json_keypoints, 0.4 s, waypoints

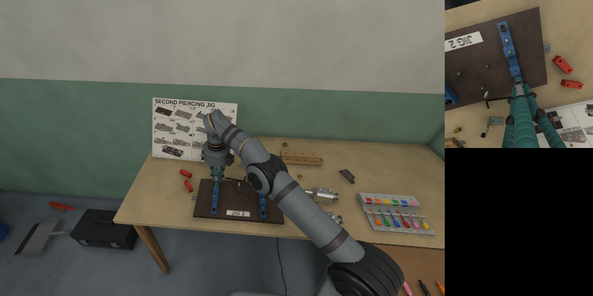R 556 247 51, 0 0 -100, -47 88 0, 17. Base. Camera 24 176 708, 75 7 -66, 9 -100 0
{"arm": {"points": [556.5, 246.3, 171.3, 565.0, 230.5, 51.3, 547.5, 263.1, 51.4]}, "base": [0.0, 0.0, 0.000]}

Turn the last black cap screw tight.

{"arm": {"points": [556.3, 246.0, 171.7, 570.8, 235.0, 51.6, 541.0, 257.5, 51.7]}, "base": [-0.2, 0.0, 0.000]}
